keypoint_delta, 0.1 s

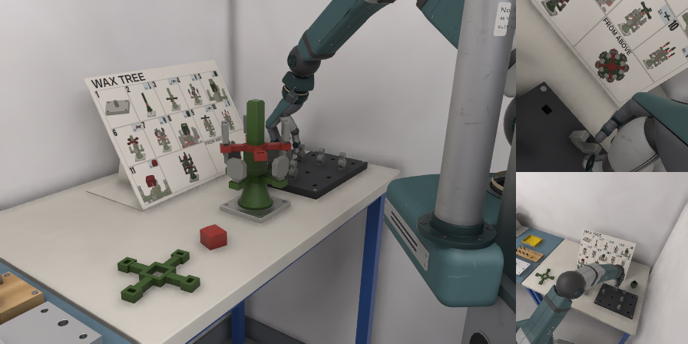R 82 360 1171, 34 94 -5, -76 30 57, 11, tips 15 28 124, 15 65 126, 6 43 74. Base. Camera 1220, 0 34 94, 100 -1 0

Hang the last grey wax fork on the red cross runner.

R500500499494503505505498496t500505500i500494500m500500500 B500500500
